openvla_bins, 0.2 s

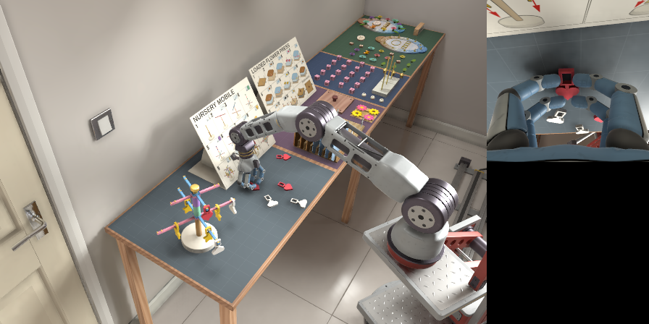R 41 98 1836, 19 84 51, 62 -51 60, 16, tips 18 -17 130, 18 15 130, -18 12 129, -18 -12 129. Base. Camera 2047, 0 -76 -64

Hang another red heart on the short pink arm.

123 118 117 121 111 131 1 128 130 128 128 127 128 128 126 127 128 130 128 128 128 128
